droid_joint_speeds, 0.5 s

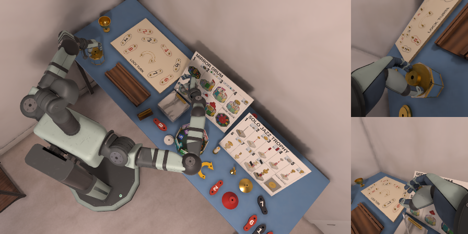R joints 142 76 39 105 24 -17 -23, 539 -281 332, 11 78 -62, 99 -14 1, 24, tips 12 21 104, 20 58 105, 5 57 106, -8 33 55. L joints 105 -1 -41 80 -50 14 -12, 585 303 86, 0 1 -100, -94 35 0, 55, tips 13 -6 105, 20 -73 106, 5 -73 105, -8 -34 56. Torso joints 762. Base. Camera -100 -440 1586, 34 7 -94, 44 -89 9

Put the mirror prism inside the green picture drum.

[0.00, 0.00, 0.00, 0.00, 0.00, 0.00, 0.00, 0.70, 0.000, 0.000, 0.000, 0.000, 0.000, 0.000, 0.000, 0.000, 0.000, 0.000, 0.000, 0.000, 0.00, 0.00, 0.00, 0.00, 0.00, 0.00, 0.00, 0.52, 0.000, -0.014, 0.000, 0.000, 0.016, 0.000, 0.000, 0.017, 0.000, 0.000, 0.000, 0.000, 0.000, 0.000, 0.000, 0.000]
